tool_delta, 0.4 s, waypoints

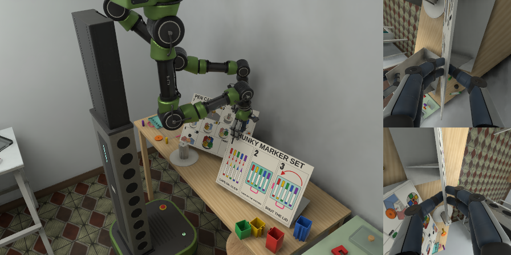R 189 905 1251, -29 91 -31, -62 -42 -66, 0, tips 0 -10 145, 12 4 146, -12 4 145. L 220 916 1515, -27 86 -43, 48 51 72, 0, tips 0 4 143, 12 -10 147, -12 -11 147. Base. Camera 1169, -2 56 83, 100 3 0

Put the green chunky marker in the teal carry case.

R503517502500500500500t500528483i500480489m500482490 L505508489499500500501t500480487i500523489m500522489 B500500500
